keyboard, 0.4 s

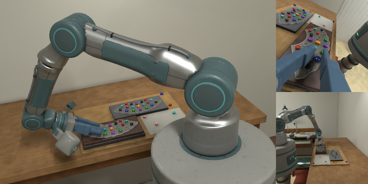R -203 698 1021, 84 49 25, 32 -8 -94, 19. Base. Camera 755, -4 47 88, 100 8 0

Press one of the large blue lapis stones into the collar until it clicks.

> a11 r8 w7
